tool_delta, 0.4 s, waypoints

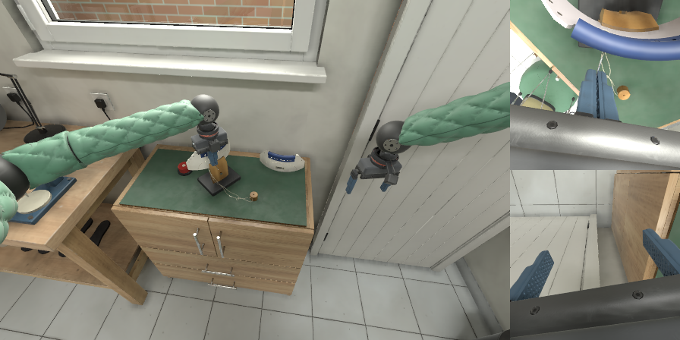R 370 560 477, 0 100 0, -100 0 -9, 110. L -151 545 593, 0 100 -2, 84 1 54, 0. Base. Camera 725, 0 70 71, 100 0 0

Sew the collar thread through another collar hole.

R500500500 L483501495497495435499
